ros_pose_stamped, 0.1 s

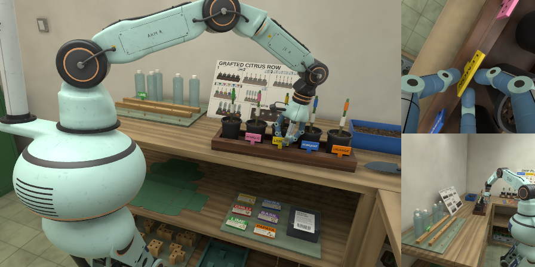R 354 -505 76, 3 20 -98, 100 6 4, 20, tips 0 -19 146, 15 9 146, -15 9 146. Base. Camera -596 -547 474, 86 33 -39, 36 -93 2
pose: {position: {x: 0.3535, y: -0.5054, z: 0.0759}, orientation: {x: -0.680, y: -0.726, z: -0.085, w: 0.058}}
gripper: {position: 0.0198}
thumb: {thumb_x: 0.0000, thumb_y: -0.0192, thumb_z: 0.1462}
index: {index_x: 0.0146, index_y: 0.0089, index_z: 0.1459}
middle: {middle_x: -0.0150, middle_y: 0.0089, middle_z: 0.1462}
base: {forward: 0.0000, left: 0.0000, turn_left: 0.000}

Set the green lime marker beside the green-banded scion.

pose: {position: {x: 0.3524, y: -0.5014, z: 0.1049}, orientation: {x: -0.673, y: -0.733, z: -0.087, w: 0.050}}
gripper: {position: 0.0280}
thumb: {thumb_x: 0.0000, thumb_y: -0.0213, thumb_z: 0.1462}
index: {index_x: 0.0192, index_y: 0.0114, index_z: 0.1460}
middle: {middle_x: -0.0189, middle_y: 0.0115, middle_z: 0.1463}
